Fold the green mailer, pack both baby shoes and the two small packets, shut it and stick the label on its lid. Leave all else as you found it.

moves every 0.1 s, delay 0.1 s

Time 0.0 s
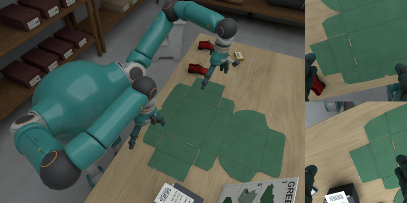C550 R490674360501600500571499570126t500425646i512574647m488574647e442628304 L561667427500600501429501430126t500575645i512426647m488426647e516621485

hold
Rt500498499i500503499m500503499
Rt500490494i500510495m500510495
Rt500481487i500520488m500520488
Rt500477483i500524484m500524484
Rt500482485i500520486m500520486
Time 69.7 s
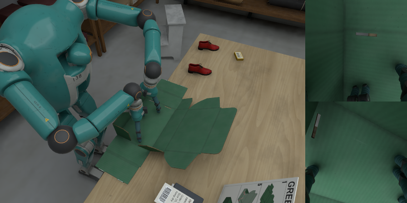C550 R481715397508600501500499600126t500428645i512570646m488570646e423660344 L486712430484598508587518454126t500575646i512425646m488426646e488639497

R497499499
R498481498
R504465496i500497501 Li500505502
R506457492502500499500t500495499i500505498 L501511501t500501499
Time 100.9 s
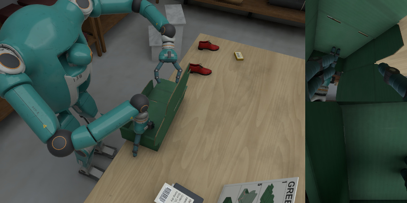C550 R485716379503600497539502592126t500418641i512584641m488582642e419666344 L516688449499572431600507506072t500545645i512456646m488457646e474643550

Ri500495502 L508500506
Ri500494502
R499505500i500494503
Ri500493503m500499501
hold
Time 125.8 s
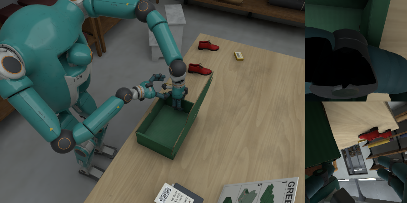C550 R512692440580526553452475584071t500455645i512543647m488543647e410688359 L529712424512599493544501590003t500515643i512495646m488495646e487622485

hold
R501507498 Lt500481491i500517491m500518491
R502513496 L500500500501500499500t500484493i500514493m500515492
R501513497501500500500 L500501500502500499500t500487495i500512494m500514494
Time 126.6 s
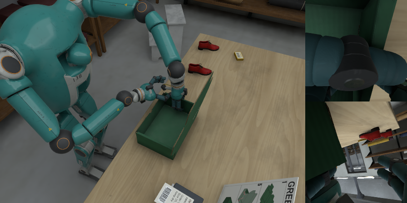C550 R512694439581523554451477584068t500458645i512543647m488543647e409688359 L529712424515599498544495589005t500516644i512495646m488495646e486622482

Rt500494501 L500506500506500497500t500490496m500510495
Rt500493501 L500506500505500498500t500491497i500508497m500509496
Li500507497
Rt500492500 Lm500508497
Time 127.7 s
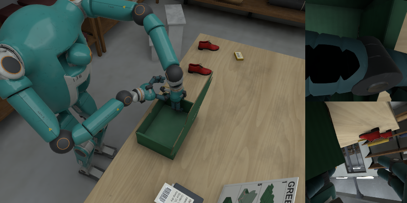C550 R512694439581524554451477584071t500456645i512543647m488543647e409688359 L528713424518598504544488589006t500518644i512495645m488495645e485622478

R500500498 Lt500504500i500497500m500497500
R497500494 Lt500505500i500496500m500496500
R492500490 Li500487500m500488500
R484499483t500498500 Lt500501501i500488501m500488501
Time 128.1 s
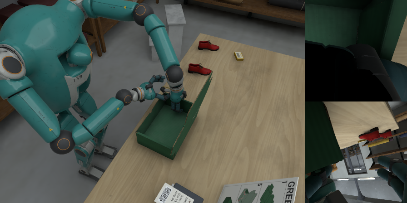C550 R511692438580525554451476584077t500450646i512543647m488543647e408688357 L529714424518598505544488589015t500522644i512491646m488490646e485622478

R477498476 Lt500498501i500491501m500491501
R474496474t500505500 Lm500496501
R475496477t500506500 Lm500499500
R485498486t500506500 L499502500500500500500
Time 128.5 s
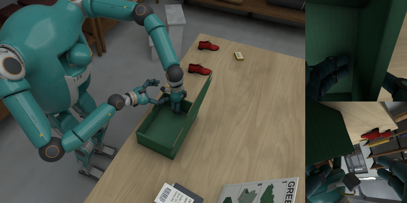C550 R502691428580526554452475584076t500450646i512543647m488543647e398686346 L529713424518598504544488589024t500521645i512480646m488480647e485622478

R495500495
hold
hold
hold
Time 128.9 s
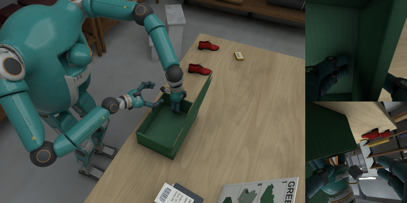C550 R499690425580526554452475584072t500455646i512543647m488543647e397685345 L529714424518598504544488589024t500521645i512480646m488480646e485622478

hold
L499502500
R500502501
L499502500
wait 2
R489499482499501506500e492490485 L498488501t500509500i500490500m500491500e500487502
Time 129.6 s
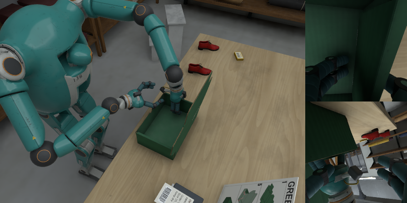C550 R499690426580526554452475584072t500455646i512543647m488543647e397685345 L528714424518598504544488589024t500521645i512480646m488480646e485622478

R478498465497503512500 L496473503t500517500i500478500m500483500e501475506
R472495459496504514500 L494460504t500518500i500481500m500482500e501467512
R471494461497504515500 L491458509i500489500m500488500e501466516
R472493462497504515500 L494459519500498500500e501465525
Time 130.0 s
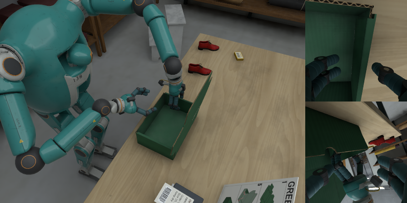C550 R489689409576543548462471588072t500455646i512543647m488543647e390674331 L525699426518598504544488589059t500538645i512461647m488463647e485609483

R472493462497505515500 L499464530499496500500e502468533
R472494462497505515500 L504474540499495500500e502474540
R472494463496505514500 L507481546498495500500e501480544
R472493462496505514500 L509485548498494500500e499484545
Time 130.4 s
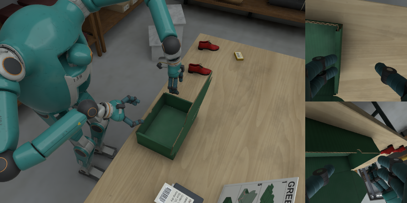C550 R477686392568562539475470592072t500455646i512543647m488543647e381656319 L526686442519598503538490592062t500540645i512461647m488461647e485597500

R472493462496506514500 L510487550498494500500e497487544
R472494462496506514500 L510491550499494500500
R472492462496506514500 L510491550498494499500
R472493463495506514500 L509496551498494500500
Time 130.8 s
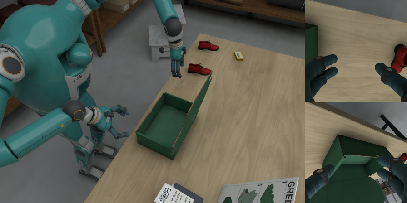C550 R465683374557577528489473596072t500455646i512543647m488543647e371637313 L529681464520598502529493595062t500540645i512461647m488461647e482592520

R472494462495506514500 L510498552498493500500e490497540
R472494462495507514500 L510500551499493500500
R471494462495507513500 L510501550499494500500
R472494462495507513500 L510504551498494500500
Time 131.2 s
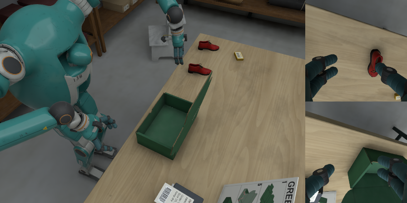C550 R453681357543589516504480598072t500455646i512543647m488543647e362620313 L532681486520598501520495598062t500540645i512461647m488461647e476592537

R472494462494507513500 L510507551498493500500
R472494463494507513500 L510509550498493499500e488506527
R472494462494508513500 L510511550498494499500
R471494462493508512500 L509514548498494500500
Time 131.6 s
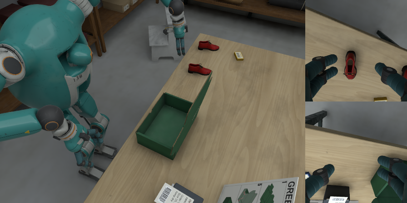C550 R441678340527596504518491598072t500455646i512543647m488543647e355608316 L535685509521598499510499599062t500540645i512461647m488461647e470596550

R474494465494507511500 L508516545499495500500e490515522
R484496478496504508500 L505510528499497499500e494511514
Le498504505
hold
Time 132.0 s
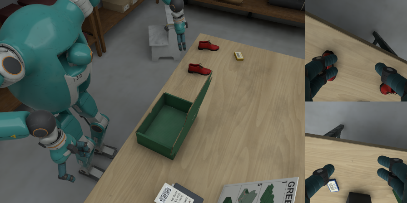C550 R434677330516599496525500597072t500455646i512543647m488543647e352604318 L536689521521598498505501600062t500540645i512461647m488461647e467600556

R500501500 L501500499
L501499500
B500500499
B504501489
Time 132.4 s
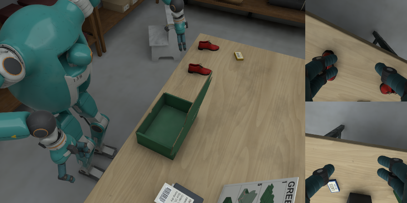C550 R433677329516599496525500597072t500455646i512543647m488543647e352604318 L537689521521598499505500600062t500540645i512461647m488461647e467600556

B510503472
B515504459
B515504458
B511503469
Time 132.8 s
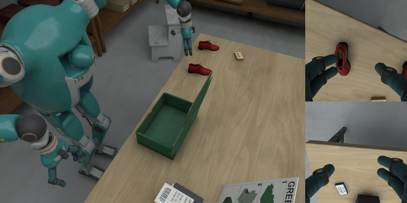C550 R426677324516599494534500594072t500455646i512543647m488543647e344604321 L549689504521598496516500599062t500540645i512461647m488461647e483600546

hold
hold
L498499502500500500500
hold
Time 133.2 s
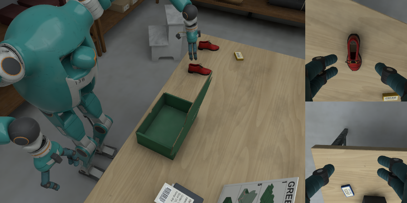C550 R424677323516599494537500593072t500455646i512543647m488543647e342604322 L550689500521598496518500598062t500540645i512461647m488461647e486600544

hold
hold
hold
L509520497500499500500
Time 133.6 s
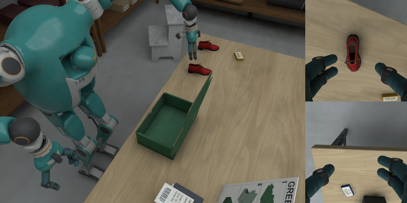C550 R424677323516599494537500593072t500455646i512543647m488543647e342604322 L550689500521598496518500598062t500540645i512461647m488461647e486600544

L518539493500497500500
L521546492500497500500
L520540492500497500500
L515534494e513521477
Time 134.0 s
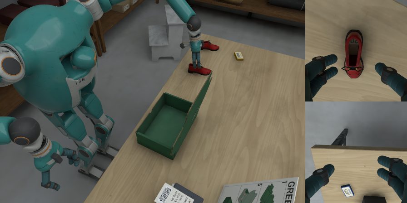C550 R424677323516599494537500593072t500455646i512543647m488543647e342604322 L559706498520598497514500599062t500540645i512461647m488461647e494610534

L511527496500498499500
L507515498
hold
hold
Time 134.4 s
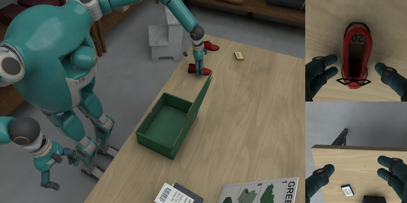C550 R424677323516599494537500593072t500455646i512543647m488543647e342604322 L562714497521598498512500599062t500540645i512461647m488461647e497615529

hold
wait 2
L500499500
L501499500
L501499500
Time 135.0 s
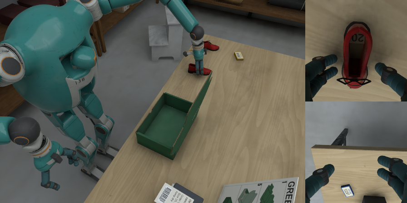C550 R424677323516599494537500593072t500455646i512543647m488543647e342604322 L562713497521598498512500599062t500540645i512461647m488461647e497614529

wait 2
Lt500495500i500505500m500505500
hold
Lt500495500i500505500m500505500
Lt500495500i500505500m500505500
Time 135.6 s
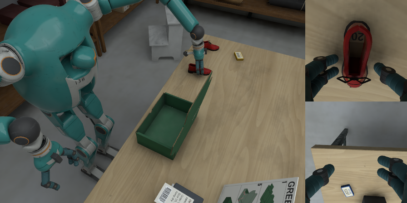C550 R424677323516599494537500593072t500455646i512543647m488543647e342604322 L562713497521598498512500599055t500536645i512465647m488465647e497614529

Lt500495500i500505500m500505500
Lt500495500i500505500m500505500
Lt500495500i500505500m500505500
Lt500495500i500505500m500505500
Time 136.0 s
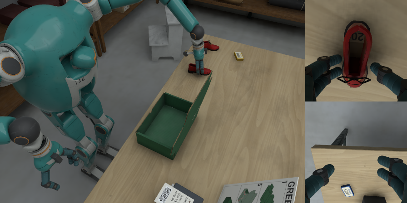C550 R424677323516599494537500593072t500455646i512543647m488543647e342604322 L562713497521598498512500599044t500531645i512470647m488470647e497614529

Lt500495500i500505500m500505500
Lt500495500i500505500m500505500
Lt500495500i500505500m500505500
Lt500499500i500501500m500501500
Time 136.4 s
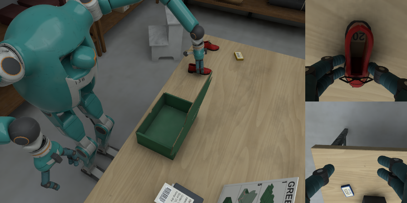C550 R424677323516599494537500593072t500455646i512543647m488543647e342604322 L562713497521598498512500599034t500526646i512475647m488475647e497614529

Lt500495499i500504499m500504499
Lt500490497i500507498m500508498
Lt500486495i500510497m500510497
Lm500510497
Lt500487496m500512497
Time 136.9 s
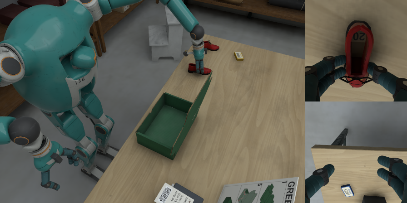C550 R424677323516599494537500593072t500455646i512543647m488543647e342604322 L562713497521598498512500599030t500524645i512478646m488476647e497614529

Li500509498
hold
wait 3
L500492500
L500477500
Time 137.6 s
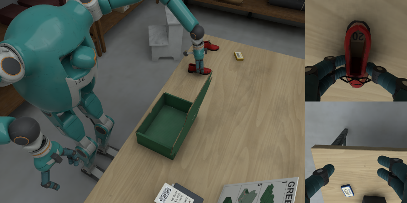C550 R424677323516599494537500593072t500455646i512543647m488543647e342604322 L562713497521598498512500599028t500523645i512479646m488477647e497614529

L501461500
L500451500e491475510
L498448497e491474508
L496450492500501501500e491477506
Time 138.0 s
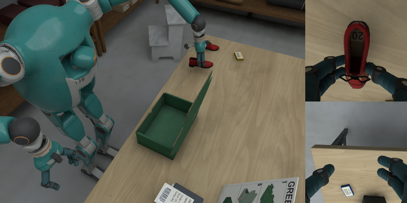C550 R424677323516599494536500593072t500455646i512543647m488543647e342604322 L562695497521598498512500599028t500522645i512479646m488477647e493604534

L490464481500502501500
L482481466500504500500
L475496456501505500500
L474500453500505500500e505492480
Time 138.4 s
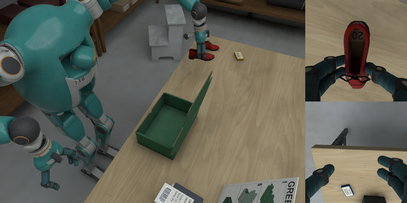C550 R424677323516599494537500593072t500455646i512543647m488543647e342604321 L557683486521598497516500599028t500522645i512479646m488477647e492599531

L474501453500504500500e505492477
L474501454500504501500e506495475
L474500454500505501500e505495474
L474501454500505500500e505496471
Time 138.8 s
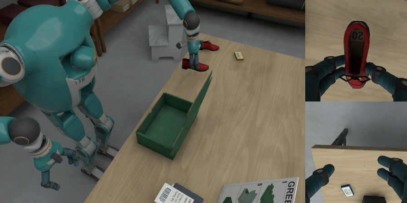C550 R424677323516599494537500593072t500455646i512543647m488543647e342604322 L546683465520598496523500597028t500522645i512479646m488477647e495596520

L474500453499505500500e503496470
L474500454499505500500i500507498m500512496e503498468
L474501454500505500500e502498466
L474503454500505501500e501500463
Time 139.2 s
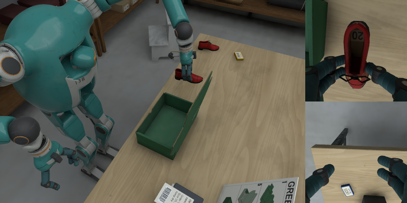C550 R424677323516599494537500593072t500455646i512543647m488543647e342604322 L536683444520598494530500595028t500522645i512479646m488477647e497594506

L475500453499505500500
L474499454499505500500
L473502455500505500500
L474501454500504500500e493502460
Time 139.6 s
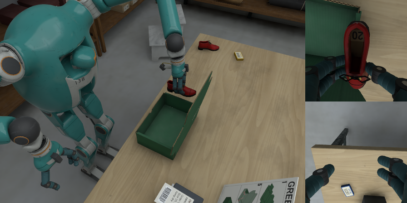C550 R424677323516599494537500593072t500455646i512543647m488543647e342604322 L526684423519598492537500593028t500522645i512479646m488477647e497596490

L475500454500504500500e491502459
L474500454500505500500e489505460
L474500454499505500500e488508461
L474500454499505500500e485509462
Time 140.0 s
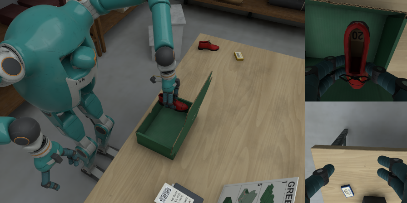C550 R424677323516599494536500593072t500455646i512543647m488543647e342604322 L515684402519598491544500590028t500522645i512479646m488477647e493597472

L480502465500504500500
L490499483
hold
L501500501
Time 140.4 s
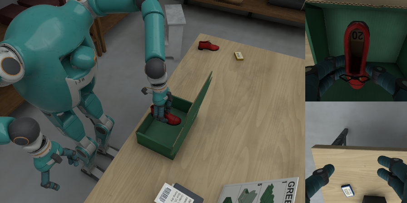C550 R424677323516599494537500593072t500455646i512543647m488543647e342604322 L509684390518598491547500588028t500522645i512479646m488477647e490600464

hold
L500500500
L500510500
L500528501
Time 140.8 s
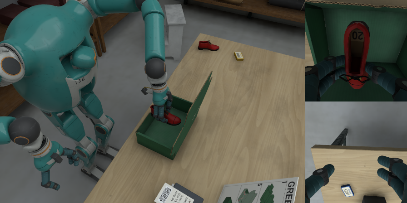C550 R424677323516599494537500593072t500455646i512543647m488543647e342604322 L509685390518598490547500588028t500522645i512479646m488477647e490601464

L500541501
L500542500e501522491
L500537500e499520491
L500531500e499519494
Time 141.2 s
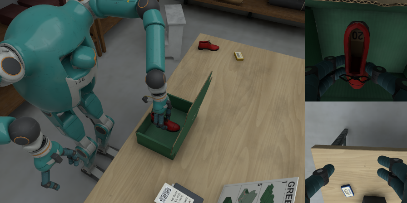C550 R424677323515599494537500593072t500455646i512543647m488543647e342604322 L509701390518598490547500588028t500522645i512479646m488477647e491611460

L500524500e499515495
L499521501
L500513500
L500504499
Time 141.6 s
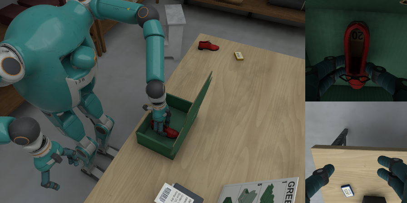C550 R424677323516599494537500593072t500455646i512543647m488543647e342604322 L509712390518598490547500588028t500522645i512479646m488477647e491616459

hold
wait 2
Lt500495498i500503499m500506498
Lt500499500i500500501m500500501
Lt500501500i500498500m500498500
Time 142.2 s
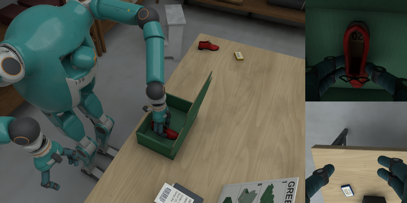C550 R424677323516599494537500593072t500455646i512543647m488543647e342604322 L509712390518598490547500588028t500523645i512479646m488477647e491617459

Lt500502500i500497500m500497500
Lt500503500i500495500m500496500
Lt500507500i500490500m500493500
Lt500507500i500489500
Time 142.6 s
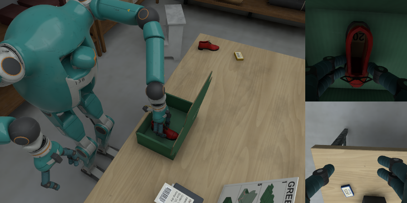C550 R424677323516599494537500593072t500455646i512543647m488543647e342604322 L509712390518598490547500588035t500526645i512476646m488473647e491617459

Li500494500
hold
hold
L500494500
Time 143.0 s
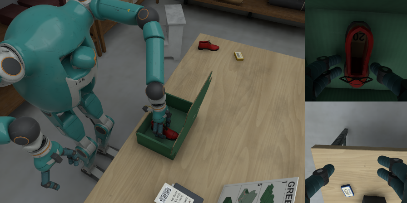C550 R424677323516599494537500593072t500455646i512543647m488543647e342604322 L509712390518598490547500588048t500533645i512468646m488468647e491617459

L500483500
L500469501
L498458502e500471509
L492454505e499465511
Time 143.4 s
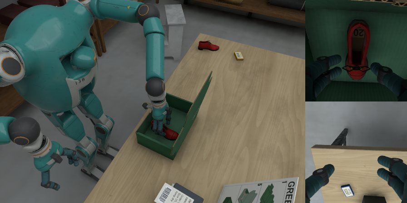C550 R424677323516599494536500593072t500455646i512543647m488543647e342604322 L509703390519598490547500588048t500533645i512468646m488468647e491608462

L485453509e498464514
L486463521e502468522
L497476535500498500500e506473532
L507493547501497501500e511483539
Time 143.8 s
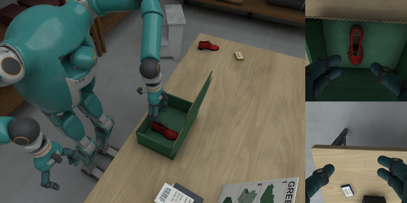C550 R424677323516599494537500593072t500455646i512543647m488543647e342604322 L504685397519598490547500588048t500533645i512468646m488468647e491594471

L514497550501496500500e511487542
L515501550500496500500e510491543
L516501549500497500500e507493544
L517502551501497501500e505495544
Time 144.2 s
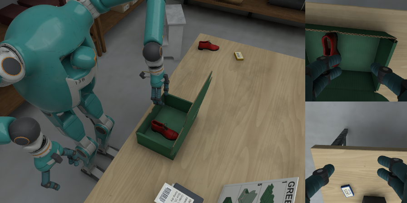C550 R424677323516599494536500593072t500455646i512543647m488543647e342604322 L508684418519598491542500591048t500533645i512468646m488468647e495590491

L517502550501496501500
L516504551501496500500
L516502550500496500500
L516502550500496500500e495499545
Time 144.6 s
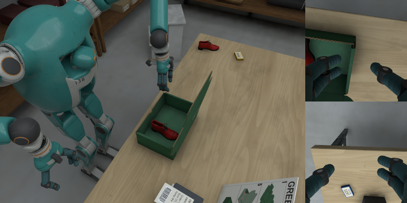C550 R424677323516599494537500593072t500455646i512543647m488543647e342604322 L514685441519598492537500593048t500533645i512468646m488468647e494589511

L516502550501496500500
L516501549501497500500
L516502550500497500500e490513547
L517502551500496500500e487514547
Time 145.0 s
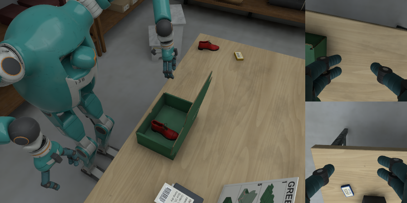C550 R424677323516599494536500593072t500455646i512543647m488543647e342604322 L520686463519598493532500595048t500533645i512468646m488468647e489592531

L517502551501496500500
L516501550501496500500
L516503550500496500500
L516502550500496500500
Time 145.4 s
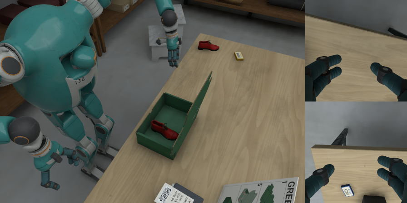C550 R424677323516599494537500593072t500455646i512543647m488543647e342604322 L526687486519598495527500596048t500533645i512468646m488468647e481596549

L516501550500497500500
L516501550500497500500
L516502550501496500500
L516502550501496500500
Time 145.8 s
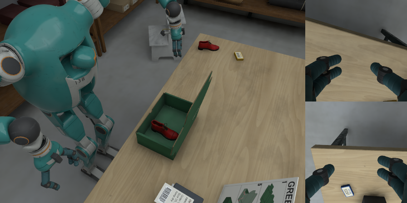C550 R424677323516599494537500593072t500455646i512543647m488543647e342604322 L532687508520598495522501598048t500533645i512468646m488468647e472600560

L517502550500496499500
L516502550500496499500
L516502550500496500500
L516502549500497500500
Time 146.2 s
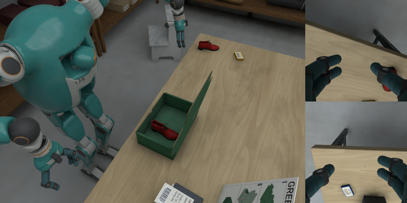C550 R424677323516599494537500593072t500455646i512543647m488543647e342604322 L538688530520598497516500599048t500533645i512468646m488468647e465602565

L517502549500497500500
L513501538501497500500
L506500518
L501500503
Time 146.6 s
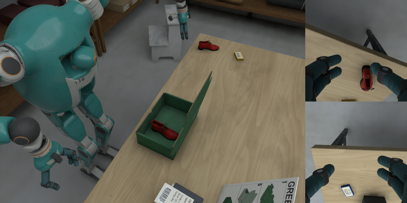C550 R424677323516599494537500593072t500455646i512543647m488543647e342604322 L543689549520598498511500599048t500533645i512468646m488468647e464603566

L500500500500500499500
hold
hold
B502502500
